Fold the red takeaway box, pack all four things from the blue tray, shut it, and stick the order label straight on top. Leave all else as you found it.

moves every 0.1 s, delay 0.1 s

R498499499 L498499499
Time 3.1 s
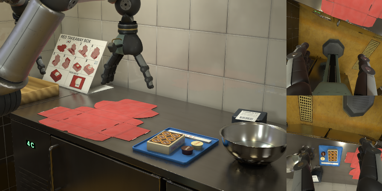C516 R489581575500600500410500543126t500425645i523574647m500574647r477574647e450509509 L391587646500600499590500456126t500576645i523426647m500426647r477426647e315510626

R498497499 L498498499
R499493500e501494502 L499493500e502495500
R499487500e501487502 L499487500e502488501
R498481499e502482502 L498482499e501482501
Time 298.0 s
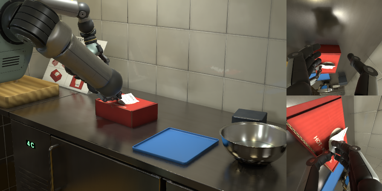C516 R469631702571564530557423529000t500494644i523502645m500507647r477505646e470589604 L451616745526596490567489573072t500546645i523456646m500456646r477457646e369525709

L527507475503501509500
L526507475503501509500e555515459
L527507474503501509500e557523450
L526506475502501508500e547524452
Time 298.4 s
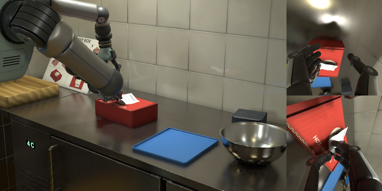C516 R469631702571564530557423529000t500494644i523502645m500507647r477505646e470589604 L463620735512599493569497572072t500546645i523456646m500456646r477456646e391528696

L517502482502501505500
R499499499
hold
L496500500
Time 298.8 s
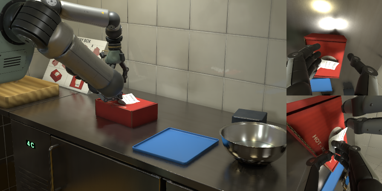C516 R469631701571564530558423528000t500494644i523502645m500507647r477505646e470589604 L469621730505600495570500571072t500546645i523456646m500456646r477456646e403533684

hold
hold
L501510494502500499500t500499500i500502500m500501500r500501500
L503520491504500497500t500496500m500502500r500502500
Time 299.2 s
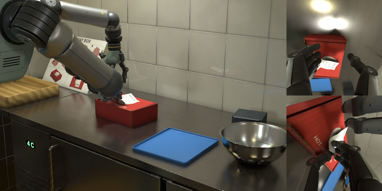C516 R469631702571564530557423529000t500494644i523502645m500507647r477505646e470589604 L469622730505600496570499571072t500546645i523456646m500456646r477456646e403534684

L502521491505500497500t500498500
R500498499500500499500 L500516493505500497500t500498500
R501495499499498497500 L499513494503500499500t500494500i500504500m500504500r500504500
R502492500497496495500 L499509497501500502500t500498500i500501500m500501500r500501500
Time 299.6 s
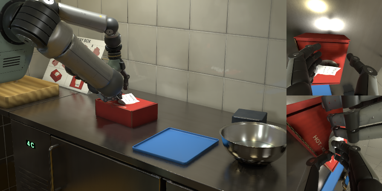C516 R469631702571563530557423529000t500494644i523502645m500507647r477505646e470589604 L471630727509600502570492571068t500544645i523457646m500458646r477458646e401535687

R503491500496495494500 L500506497500500503500t500499500i500501500
R504491499496495494500 L501503497500500503500t500502500
R503491499497495494500
R502491500497496495500 L498499497t500501500
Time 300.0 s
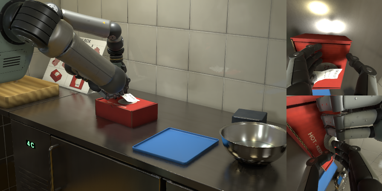C516 R471627702574559532547420537000t500494644i523502645m500507647r477505646e472587605 L472633727505600502570495571065t500542645i523459646m500459646r477459646e405541681

R500494500498498497500
R499498500499499499500
hold
hold
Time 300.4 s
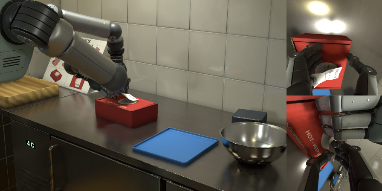C516 R471626702575557533543419541000t500494644i523502645m500507647r477505646e473585605 L471633727505600502570495571065t500542645i523459646m500459646r477459646e405541681

hold
hold
L496498498
L495498497
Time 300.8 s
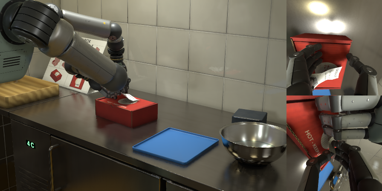C516 R472626702575557533543419541000t500494644i523502645m500507647r477505646e473585605 L472633727505600502570495571065t500542645i523459646m500459646r477459646e405541681

hold
hold
hold
R499501498500499500500 L497496500501500498500t500499500i500501500m500501500r500501500
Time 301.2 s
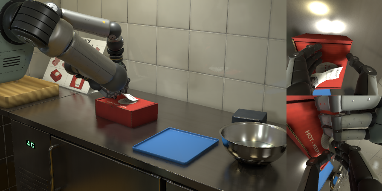C516 R471626702575557533543419541000t500494644i523502645m500507647r477505646e473585605 L471633727505600502570495571065t500542645i523459646m500459646r477459646e405540682

R498504497 L498492501502500497500t500495500i500502500m500502500r500502500
R498505497499499500500 L498489501502500496500t500498500
R499505497499498501500 L498489500501500496500t500496500i500505500m500505500r500504500
R499505496 L498489501501500496500i500502500m500502500r500502500
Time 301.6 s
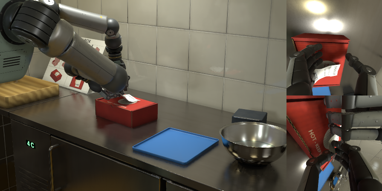C516 R471628702575557534542420542000t500494644i523502645m500507647r477505646e473586605 L471630727510599505570490571062t500540645i523460646m500460646r477461646e401536687

R499505496500499500500 L499490500501500497500t500493499i500503500m500503500r500503500
R499502498500499500500 L499493499501500498500t500498500
Lt500497500i500502500m500502500r500502500
R500499499 L499499499t500501500
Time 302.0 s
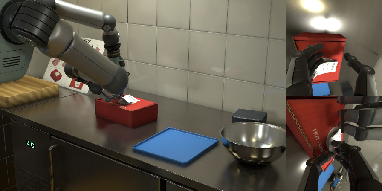C516 R471629701574558535542420543000t500494644i523502645m500507647r477505646e474586603 L472627728514599506569486571055t500536644i523463646m500463646r477463646e396531691

hold
Lt500502500
hold
hold
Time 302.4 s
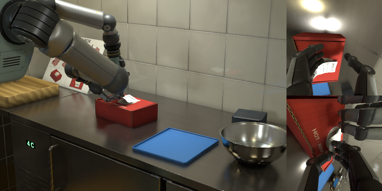C516 R471629701574558535542420543000t500494644i523502645m500507647r477505646e474586603 L472627728514599506569486571055t500537644i523464646m500464646r477464646e396531691

L498499499
hold
R499499500t500506498r500499500 L499499499
hold
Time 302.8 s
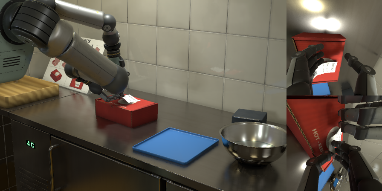C516 R471629701574558535542420543000t500494644i523502645m500507647r477505646e474586603 L472627728514599506569486571055t500537644i523464646m500464646r477464646e396531691

hold
hold
L503497498501500499500t500497500i500503500m500503500r500503500
L508495497i500501500m500501500r500501500
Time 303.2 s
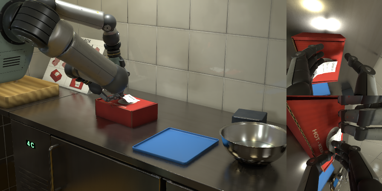C516 R471629701574558535542420543000t500493644i523502645m500507647r477505647e474586603 L472627728514599506569486571055t500537644i523464646m500464646r477464646e397531691

L511494496501500499500t500499500
L511496495502500498500t500497500i500503500m500503500r500503500
L510496495t500495500i500505500m500505500r500505500
L508497495501500499500t500494500i500506500m500506500r500506500
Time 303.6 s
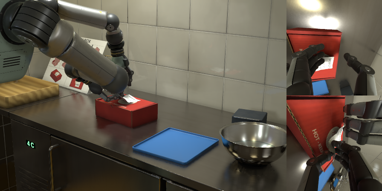C516 R471629701574558535542420543000t500493644i523502645m500507647r477505647e474586603 L478625727516598508569483570051t500535644i523466646m500466646r477466646e400532688

L508498495501500499500m500505500r500505500
R499499499 L508498494502500498500t500495500i500505500m500506500r500506500
L508498493t500496500i500505500
L508499493501500499500t500494500i500506500m500506500r500506500
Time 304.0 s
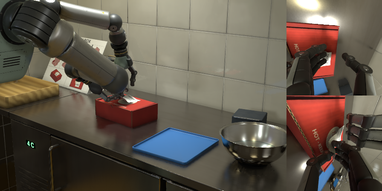C516 R471629701574558535542420543000t500493644i523502645m500507647r477505647e474586603 L482624726518598510569480570039t500530645i523472646m500473647r477473646e403534684

L508500492501500499500t500492500i500507500m500505500r500505500
L508501490502500499500t500490500m500506500r500506500
L508502488t500490500i500507500m500505500
L508503486t500496500m500506500r500506500
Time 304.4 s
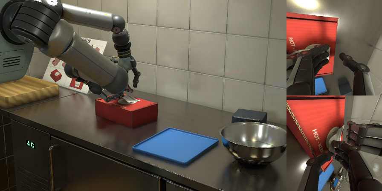C516 R471629701574558535542420543000t500493644i523502645m500507647r477505647e474586603 L487625723519598512568479570024t500521645i523479646m500479647r477479646e406536680

L506504486501500500500t500496500i500504500m500505500
L504506487t500496500i500504500m500505500r500505500
L501506491501499500500i500504500m500505500r500505500
L499506494t500496500i500504500m500505500r500505500
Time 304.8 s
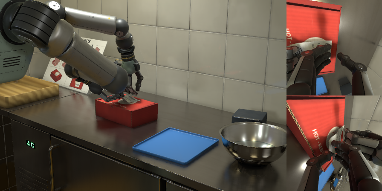C516 R471629701574558535542420543000t500493644i523502645m500507647r477505647e474586603 L490628718518598513568478570013t500516645i523484646m500485647r477484647e409539675

L497507497t500496500i500504500m500505500r500505500
L496509498t500496500i500504500m500505500r500505500
L496508498t500496500i500504500m500505500r500505500
L497506498t500496500i500505500m500505500r500505500
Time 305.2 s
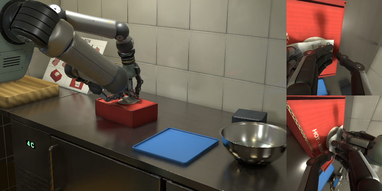C516 R471629701574558535542420543000t500493644i523502645m500507647r477505647e474586603 L490632717518597513568478570004t500512645i523489646m500490647r477490647e410542673

L497505498t500496500i500504500m500505500r500505500
L497505498t500496501i500504501r500504500
Lt500499500i500499501m500501500r500501500
Lt500496498i500501500m500502499r500502499
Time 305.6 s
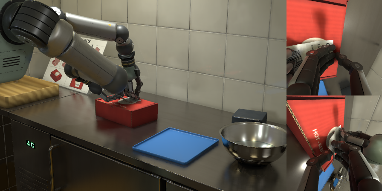C516 R471629701574558535542420543000t500493645i523502645m500506647r477506647e474586603 L490634717518597513568478570000t500509645i523495646m500495647r477495647e411544672

Lt500495498m500503499r500502499
hold
Rt500505498m500491496
Rt500502499m500497499r500499500 L497502499
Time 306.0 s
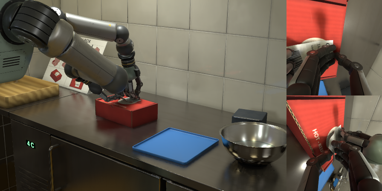C516 R471629701574558535542420543000t500493645i523502645m500506647r477506647e474586603 L490634717518597513568478570000t500509645i523495646m500495646r477497646e411544672

Rt500499500m500501500r500501500
R499500500i500501500 Lt500497498m500502500
Rt500499500i500502500m500501500r500501500
R499500500t500499500m500501500r500502500
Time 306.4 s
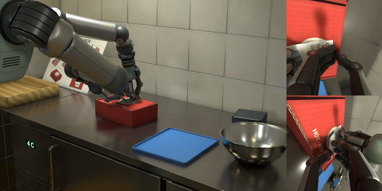C516 R471629701574558535542420543000t500491645i523502645m500507647r477507647e474586603 L490634717518597513568478570000t500509645i523495646m500495646r477497646e411544672

Rt500497500i500504500m500503500r500503500 Lm500501500
Rt500492500i500508501m500506500r500507500
Rt500491499i500509501r500506499 Lt500497499
Rt500492499r500504499
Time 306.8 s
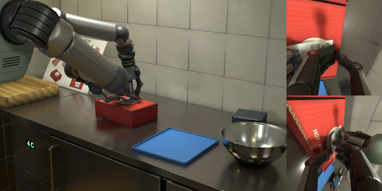C516 R471630701574558535542420543006t500487645i523507645m500511647r477512647e474586604 L490634717518597513568478570000t500509645i523495646m500495646r477497646e411544672

Rt500494499i500505501
hold
Rt500496500i500504501m500503500r500503500 Lt500497498
Lt500498498
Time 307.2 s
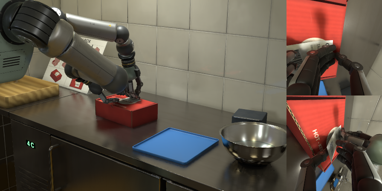C516 R471630701574558535542420543015t500480645i523513646m500513647r477514646e474586604 L490634717518597513568478570000t500509645i523495646m500495646r477497646e411544672

hold
R498500499t500499500i500502500 Lm500501500
Ri500502500m500502500r500501500 Lm500499500
R495499499t500501500 Lm500499500
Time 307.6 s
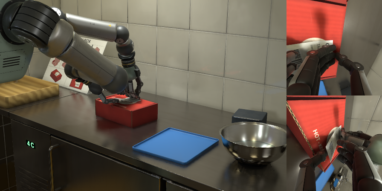C516 R471630701574558535542420543020t500478645i523516647m500516647r477517646e474586604 L490634717518597513568478570000t500510644i523495646m500495646r477497646e411544672

R491498498500500501500t500501500i500502500r500501500 Lm500499500
R488498495r500501500 Lm500500501
R487497492501500501500t500499499i500502500m500502499r500502500
R488496489502499502500i500502500
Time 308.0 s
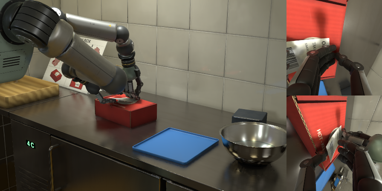C516 R467629700573558536543420543021t500478645i523518647m500517647r477518646e473587604 L490634717518597513568478570000t500509644i523496645m500495646r477497646e411544672

R487493485502498502500t500498500i500502500m500503500r500502500
R486489480503497503500t500498500i500502500m500503500r500503500
R486487476503497504500t500497500i500503500m500503500r500503500
R492486472502495504500
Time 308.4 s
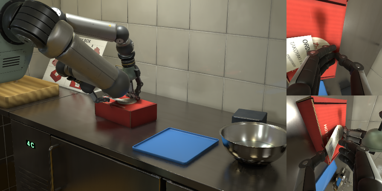C516 R461626692569560541545421541026t500477644i523520647m500520646r477520647e476589599 L490634717518597513568478570000t500509644i523496645m500495646r477497646e411544672

R500486469501492503500t500497500i500503500m500502500r500502500e515510465
R511487464500491502500
R520487459500491503500t500497501i500502500m500502500r500502500
R526487457500491503500
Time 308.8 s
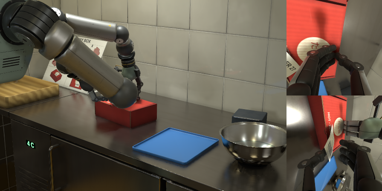C516 R463620678561563549544422545030t500474644i523523647m500522646r477522647e483593583 L490634717518597513568478570000t500510644i523496645m500495646r477497646e411544672

R528489457500491503500t500497501i500501500m500502500r500502500
R527490460499491502500t500498500i500501500
R524491464499492501500t500499500
R521492470499493500500e467522446 L496502499
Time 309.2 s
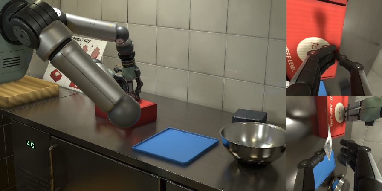C516 R475615660550566556540425552035t500472645i523524647m500524646r477524647e485598553 L490634717518597514568478570000t500510644i523496646m500495646r477497646e411544672

R518492475499494500500t500501500e449530460
R516492480500496500500e428538479
R515495483500497499500t500502500e420537496
R514497486499498499500e422528513 Lm500499500
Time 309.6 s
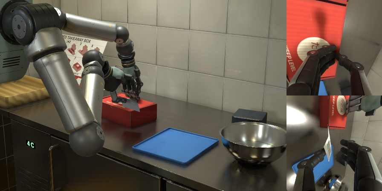C516 R484613649544567560537426556035t500472645i523524647m500524646r477525647e460612535 L490634717518597514568478570000t500510644i523496645m500496646r477497646e411544672

R513497488499498499500e421520530
R512497489e423511542
R511498489499499500500e433503548 Lt500498499
R506500492t500501499e463498532
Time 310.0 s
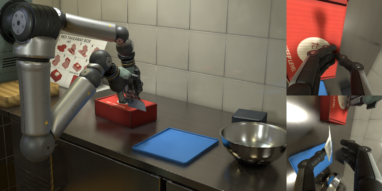C516 R490612643543567560534426558033t500473645i523524647m500524646r477525647e422622546 L490634717518597514568478570000t500510644i523496645m500495645r477497646e411545672

Re493499509
R500500500500500500500e507501497
Re506501499
Re504501500
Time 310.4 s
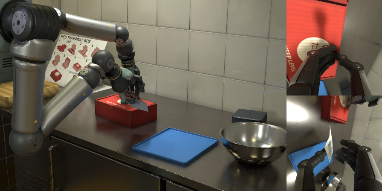C516 R491612642542568560534426559032t500474644i523525647m500524646r477525647e411621554 L490634717518597514568478570000t500510644i523496645m500495645r477497646e411545672

Re503500500
Rt500500501e502500501
Re502500501
Re502500501
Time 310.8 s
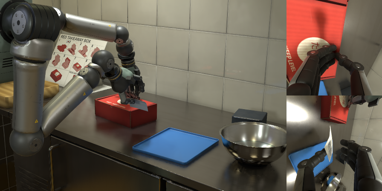C516 R491612642542568560534426559032t500474645i523525647m500524646r477525647e412621554 L490634717518597514568478570000t500510644i523497645m500495645r477497646e411545672

Rt500499500e501500502
Re501500502
Re501500502
Re501500502 Lm500499501
